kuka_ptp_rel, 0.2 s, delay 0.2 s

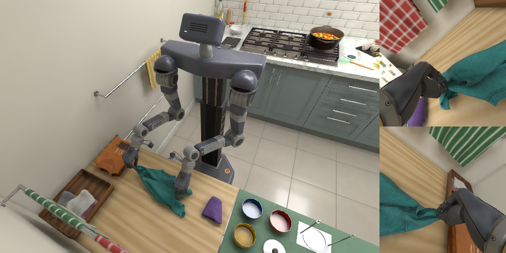R joints 3 -2 12 104 5 -58 -6, 474 -282 888, 13 -2 -99, 98 -15 13, 0, tips 15 39 125, 23 50 126, 4 48 125, -13 47 122, -28 49 109. L joints -6 8 -27 93 -20 -64 36, 478 35 866, 9 0 -100, -100 2 -9, 0, tips 15 -39 125, 21 -52 126, 4 -51 125, -13 -47 122, -28 -49 109. Torso joints 672. Base. Camera 829 331 1899, -58 -33 -75, -44 90 -6

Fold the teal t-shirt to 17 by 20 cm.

R: PTP_REL {A1 -0.18, A2 0.46, A3 -0.21, A4 1.33, A5 0.54, A6 -0.91, A7 -1.17}
L: PTP_REL {A1 0.08, A2 -0.10, A3 0.14, A4 2.97, A5 -1.03, A6 -1.64, A7 -0.64}
